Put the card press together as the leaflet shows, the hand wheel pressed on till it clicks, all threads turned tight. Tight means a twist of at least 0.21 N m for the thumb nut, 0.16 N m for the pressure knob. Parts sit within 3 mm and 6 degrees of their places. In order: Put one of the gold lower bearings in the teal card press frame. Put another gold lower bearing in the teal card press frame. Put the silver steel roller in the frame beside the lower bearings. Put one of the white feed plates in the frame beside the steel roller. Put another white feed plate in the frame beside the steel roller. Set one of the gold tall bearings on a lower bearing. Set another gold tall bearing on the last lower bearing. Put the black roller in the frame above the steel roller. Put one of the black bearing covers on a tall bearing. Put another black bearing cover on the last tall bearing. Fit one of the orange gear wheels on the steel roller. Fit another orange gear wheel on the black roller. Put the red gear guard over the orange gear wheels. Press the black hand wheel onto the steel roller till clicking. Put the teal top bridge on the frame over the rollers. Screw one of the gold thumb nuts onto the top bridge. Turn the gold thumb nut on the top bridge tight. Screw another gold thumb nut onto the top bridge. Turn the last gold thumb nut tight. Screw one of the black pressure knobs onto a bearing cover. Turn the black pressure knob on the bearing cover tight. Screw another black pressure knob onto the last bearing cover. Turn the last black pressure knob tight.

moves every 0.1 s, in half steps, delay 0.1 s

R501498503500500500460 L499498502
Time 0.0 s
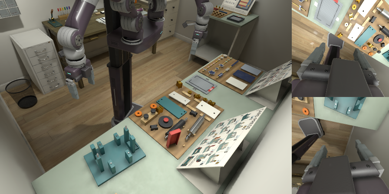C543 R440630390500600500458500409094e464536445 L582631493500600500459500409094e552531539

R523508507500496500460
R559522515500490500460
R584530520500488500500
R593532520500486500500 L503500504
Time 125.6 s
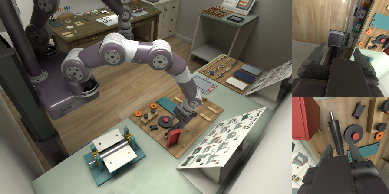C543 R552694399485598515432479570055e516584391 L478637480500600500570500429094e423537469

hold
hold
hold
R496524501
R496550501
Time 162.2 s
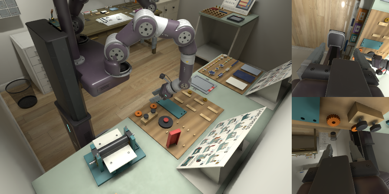C543 R521687444431570519473499404056e544578431 L513637516500600500570500429094e457538504

hold
hold
hold
hold
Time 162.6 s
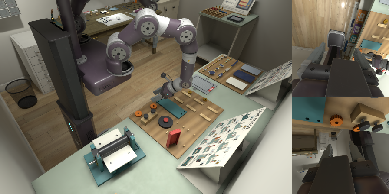C543 R520687443432571519473500404056e544578431 L512636514501600500570500429094e457538504

hold
hold
hold
hold
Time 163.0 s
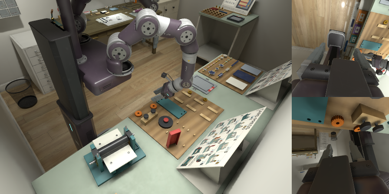C543 R520687444432571519473499404056e544578432 L513637515500600500570500429094e457538504

R494538499 Le497510500
R494578499e523574501
R496578498502498499500
R499562498
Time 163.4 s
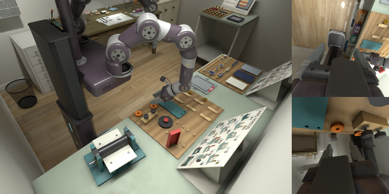C543 R520698444431570519473500404056e547591432 L512636515500600500570500429094e457539504

R496546498
R494532499
R496516501 L496498501
hold
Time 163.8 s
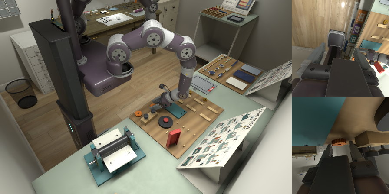C543 R519707443431570519474500403056e548598432 L513636515500600500570500429094e457539504

hold
hold
R500496500
hold
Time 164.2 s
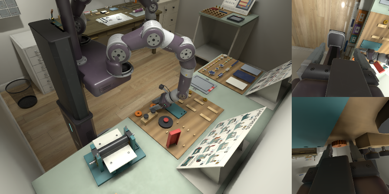C543 R520707443432571519474500404056e548598432 L513637515500600500570500429094e457539504

R497496500
R496496501500500500460
R496498501500500500460
R497498500500500500460
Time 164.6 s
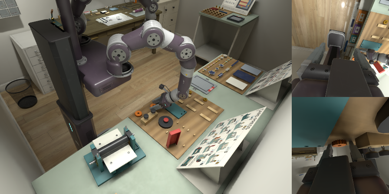C543 R520707443432571519474500404042e548597432 L513637515500600500570500429094e457539504

R497498500500500500490
R497498500500500500490
R497498500500500500490
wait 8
R494454499499502498500
R494416495496504501500
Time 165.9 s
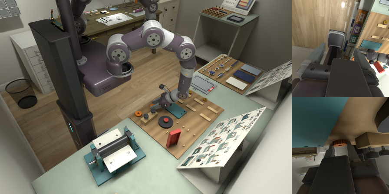C543 R519706443432570519474500404042e547593431 L513637515500600500570500429094e457539504

R490420480484512505500
R484442465471520508500
R483460456464524509500
R482472451463526510500
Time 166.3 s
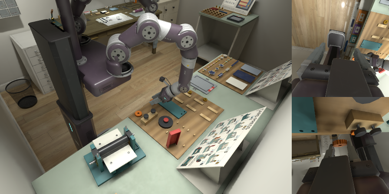C543 R517691438432572516463485408042e545580427 L512637515500600500570500429094e457539504

R482476451463526510500
R481478454461526508500
R481478454460528507500
R482476451460526507500
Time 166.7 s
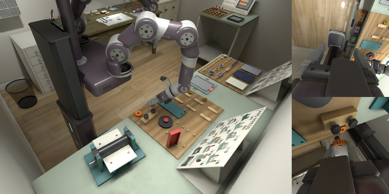C543 R514685426430571510445456429042e543575421 L513637515500600500570500429094e457539504

R482476451459526505500
R483478453461526504500
R480480452461526504500
R482480451461526504500
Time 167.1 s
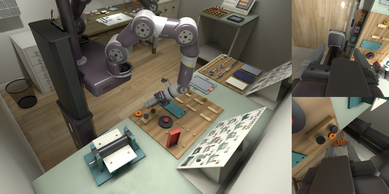C543 R511681417430571505435439454042e541571415 L513637515500600500570500429094e457539504

R483486453461526504500
R483494453460526502500
R482502451460526502500
R481508450460526502500
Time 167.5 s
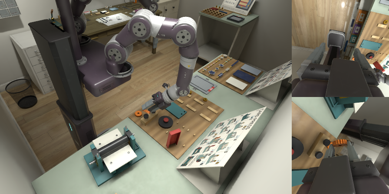C543 R507679405428570499431428492042e539570409 L513637515500600500570500429094e457539504

R482510451458526501500
R482512451460524499500
R482512449460524499500
R481512450459526498500
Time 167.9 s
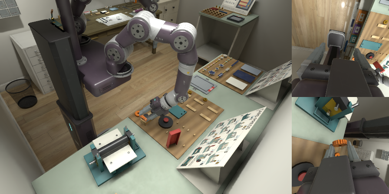C543 R503682395427568493433431527042e537574402 L513637515500600500570500429094e457539504

R484512450458524496500
R484512450459524498500
R482514451460524497500
R483512453459522495500
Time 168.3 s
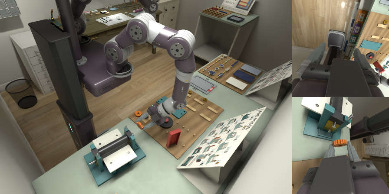C543 R500685385426566489440442555042e534578396 L513637515500600500570500429094e457539504

R485510459465520496500
R488508467472516498500
R491504481483508497500
hold
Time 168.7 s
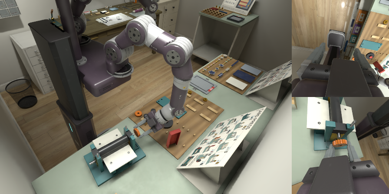C543 R498688377426565484448459575042e532581392 L513637515500600500570500429094e457539504

hold
hold
hold
R499498498
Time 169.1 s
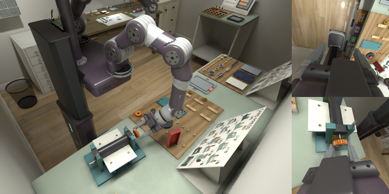C543 R498688377426565483448460575042e532581392 L513637515500600500570500429094e457539504

hold
R499498498
hold
hold
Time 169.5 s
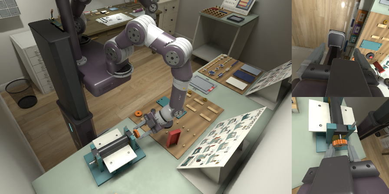C543 R498687377426565483448460575042e532581392 L513637515500600500570500429094e457539504

R498500501
hold
R498512501
R498534504
R496546505
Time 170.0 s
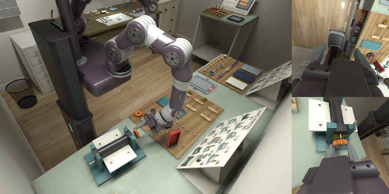C543 R498690377426565483448460575042e533585392 L513637515500600500570500429094e457539504

R497540502
R497526502
R497510500
R497500500
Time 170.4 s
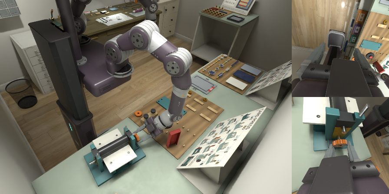C543 R498698377426565483448460575042e534591391 L513637515500600500570500429094e457539504

hold
hold
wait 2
R497498502
hold
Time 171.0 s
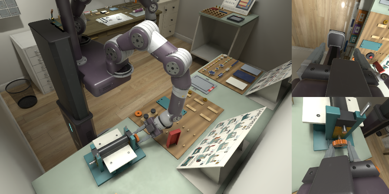C543 R497698377426565483448460575042e534591391 L513637515500600500570500429094e457539504

hold
hold
R497498500
R493498497
R489498495
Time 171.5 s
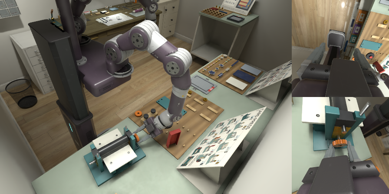C543 R497698377426565483448460575042e534591391 L513637515500600500570500429094e457539504

R489498495
R489498495
R488498494
R488498494
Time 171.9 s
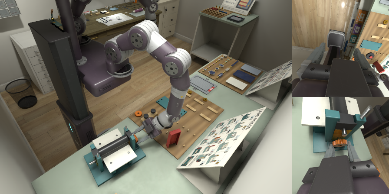C543 R495698376426565483448460575042e532591389 L513637515500600500570500429094e457539504

R489498495
R491498494
R488498494
hold
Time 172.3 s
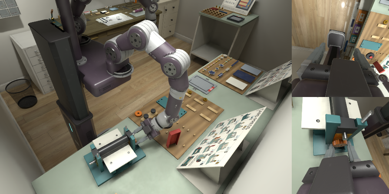C543 R493698375426565483448460575042e531590388 L513637515500600500570500429094e457539504

R494500499
hold
hold
hold
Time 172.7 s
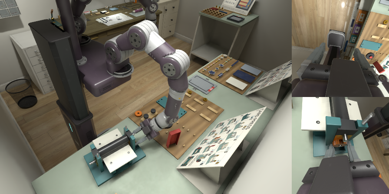C543 R493698375426565483448460575042e531591388 L513637515500600500570500429094e457539504

R496498498500500500521
hold
hold
hold
R513498515503496500500
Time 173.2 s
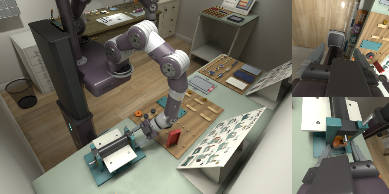C543 R493698374426565483448460575063e531591388 L513636515500600500570500429094e457539504

R541498539506492501500
R539496546512484503500
R507496537524474505500
R481496529531468505500
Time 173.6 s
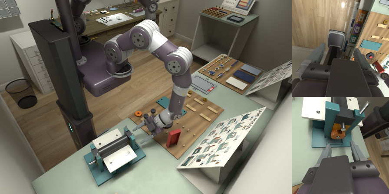C543 R499697381426565481442454566063e536590396 L513637515500600500570500429094e457539504

R473494524534464505500
R473494524532464506500
R476494525530464508500
R476496525532464506500
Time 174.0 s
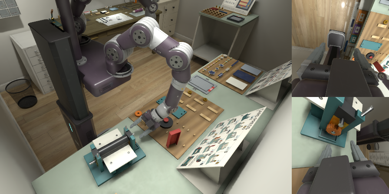C543 R494696387429567477430438535063e537588401 L512636515500600500570500429094e457539504

R476496525532464506500
R473496524531464509500
R475494523530464510500
R475494523528464512500
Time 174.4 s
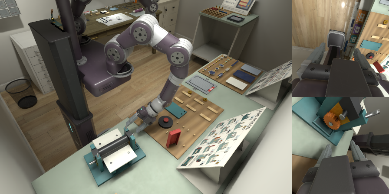C543 R489696393432568473429429498063e538587406 L513637515500600500570500429094e457539504

R474496526528464512500
R476496525528464512500
R475494523527464510500
R475494523527464510500
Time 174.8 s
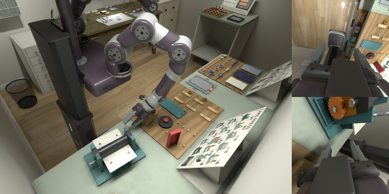C543 R484695398435569468441428464063e539588414 L513637515500600500570500429094e457539504

R479496525528462512500
R484496526529462513500
R494498526528464514500e517506547
R504498526525464514500e522506554 Le503498500
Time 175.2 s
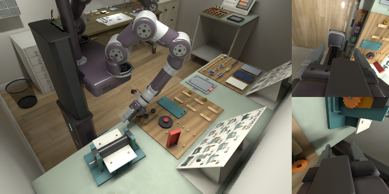C543 R480694404438570465463434434063e541588424 L513637515500600500570500429094e457539504

R512498526525462514500
R517500527526464516500
R518500529526464516500
R518500529523464515500
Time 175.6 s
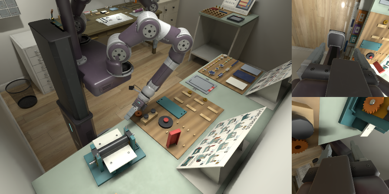C543 R484694410441570460497449414063e544589438 L513637515500600500570500429094e457539504

R520500528525462517500
R520500528525462517500
R517498527523464518500
R517498527524464520500
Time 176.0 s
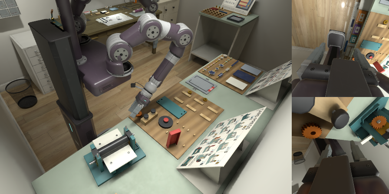C543 R489694417445571456529466410063e545588450 L513637515500600500570500429094e457539504

R519498526522464521500
R519498526521462519500
R518500529523462518500
R516500525520466518500
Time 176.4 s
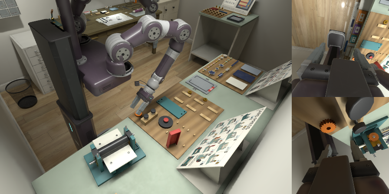C543 R494694423448571452558488419063e543587460 L513637515500600500570500429094e457539504

R512498521516472515500
R508498514513480511500
hold
hold
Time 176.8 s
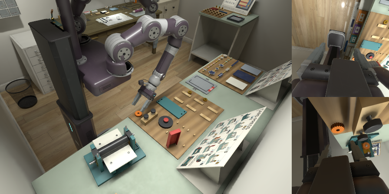C543 R496694426450571450570500429063e542586464 L513637515500600500570500429094e457539504

R499500498500500500500
hold
R498498501
hold
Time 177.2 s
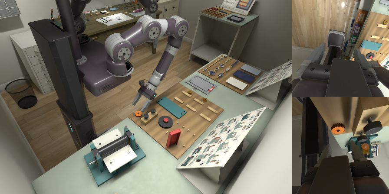C543 R497694426450571450570500429063e542586464 L513637515500600500570500429094e457539504

hold
R500524500
R503550500
R503548500
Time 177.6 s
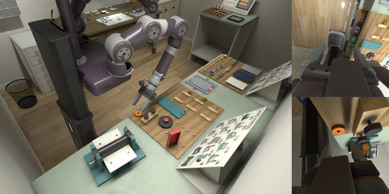C543 R497698426449570450570500429063e543592464 L513637515500600500570500429094e457539504

R500536500
R497528500
R496520501
R498510501
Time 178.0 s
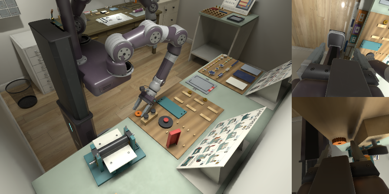C543 R497706426449570450570500429063e543599464 L513637515500600500570500429094e457539504

hold
hold
R497498500
R497498500500500500460
R497498500500500500460
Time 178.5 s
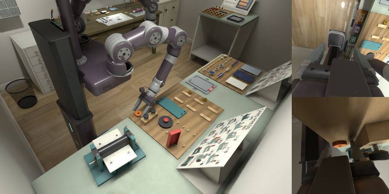C543 R497707426449570450570500429054e543599464 L513637515500600500570500429094e457539504

R497500500500500500460
R497500500500500500490
R497498500502500499490
R497498500500500497490
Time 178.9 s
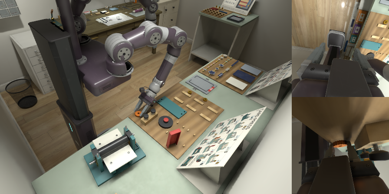C543 R497707426449571451570500429041e543599463 L513637515500600500570500429094e457539504

hold
hold
hold
hold
R497456500
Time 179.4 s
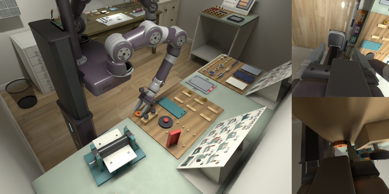C543 R497707426450571450570500429041e543599464 L513637515500600500570500429094e457539504

R498418497497504500500
R496426488490518493500
R496450478482530486500
R497472472478536484500
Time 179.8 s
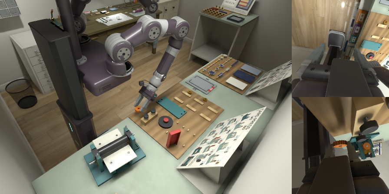C543 R497693424448571452560491421041e544584459 L512637515500600500570500429094e457539504

R499484471477536482500
R497490472477536482500
R497490475479536481500
R497490475479536481500e515492457 Le500502500
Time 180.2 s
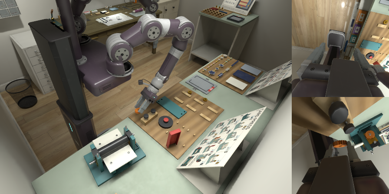C543 R497690417445571456533470410041e546582448 L513637515500600500570500429094e457539504

R498490474477536482500e514492455
R498490474477534482500
R497488472475536483500
R496488474475536486500
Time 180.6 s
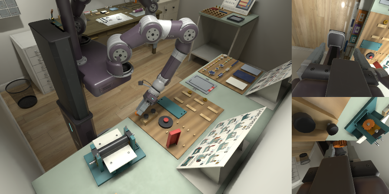C543 R497688412442571460502452412041e548580438 L513636515500600500570500429094e457539504

R497490475475536486500
R498488474475536486500
R498488474477536485500
R496490474477536485500
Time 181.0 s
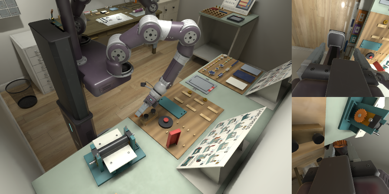C543 R498686406439570464473438426041e548577427 L513637515500600500570500429094e457539504

R497490475475534486500
R497488475473534487500
R498488474473536487500
R498490474472536488500
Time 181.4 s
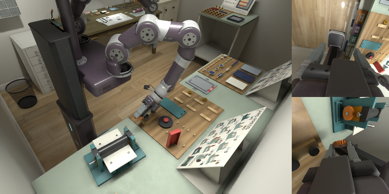C543 R498684400436570468448430451041e546575418 L513637515500600500570500429094e457539504

R496490474473534490500
R496488474473534490500
R497488475473536490500
R500490476472536488500
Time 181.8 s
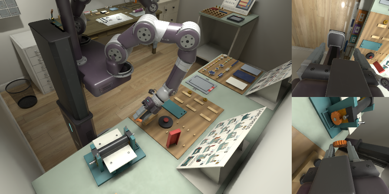C543 R497682394433569472433428482041e543573409 L513637515500600500570500429094e457539504

R498488474472534488500
R497488475471534491500
R497490475471534491500
R497490475471534494500
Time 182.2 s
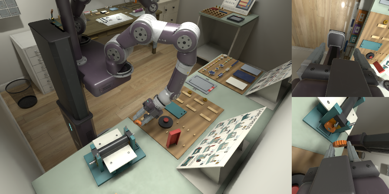C543 R498680389431568476428433517041e540571402 L513637515500600500570500429094e457539504

R497488475471534494500
R497488475471534494500
R498488474468534494500
R498488474468534494500
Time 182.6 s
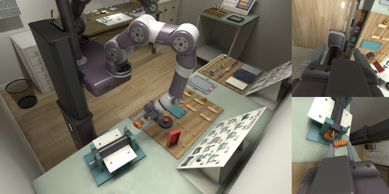C543 R498678382427566480436446555041e537570396 L513637515500600500570500429094e457539504

R498490477471532494500
R498490480475528496500
R497492482480522497500
R499496491488512497500
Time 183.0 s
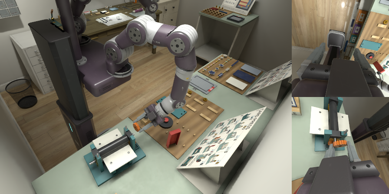C543 R498676378426565483447458574041e534569392 L513637515500600500570500429094e457539504

hold
hold
hold
R498522497
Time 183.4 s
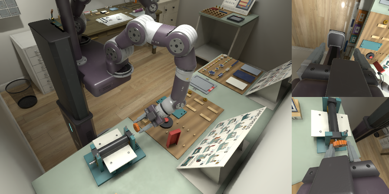C543 R498676378426565483448460575041e534569392 L513637515500600500570500429094e457539504

R498544494
R496542495
R498532497502498499500
R497516500
